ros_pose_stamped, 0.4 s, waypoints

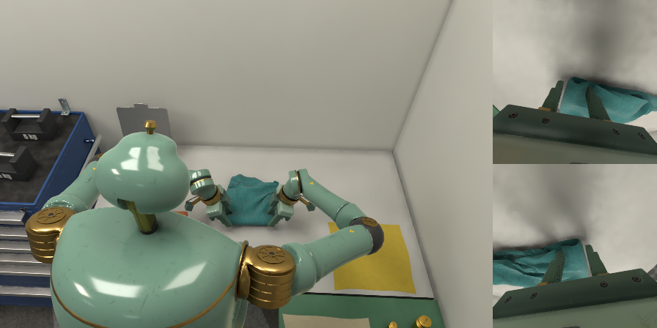R 466 -195 32, -8 37 -92, -98 -21 0, 41. L 438 -47 29, 7 -37 -92, 98 20 0, 43. Base. Camera -290 -278 1131, 66 15 -74, 21 -98 -1
right_pose: {position: {x: 0.4661, y: -0.1947, z: 0.0324}, orientation: {x: -0.762, y: 0.618, z: 0.152, w: 0.121}}
right_gripper: {position: 0.0406}
left_pose: {position: {x: 0.4377, y: -0.0475, z: 0.0293}, orientation: {x: 0.622, y: 0.759, z: -0.124, w: 0.150}}
left_gripper: {position: 0.0432}
base: {forward: 0.0000, left: 0.0000, turn_left: 0.000}

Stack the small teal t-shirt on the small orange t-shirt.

right_pose: {position: {x: 0.4663, y: -0.1928, z: 0.0266}, orientation: {x: -0.762, y: 0.618, z: 0.151, w: 0.121}}
left_pose: {position: {x: 0.4380, y: -0.0497, z: 0.0240}, orientation: {x: 0.622, y: 0.758, z: -0.124, w: 0.150}}
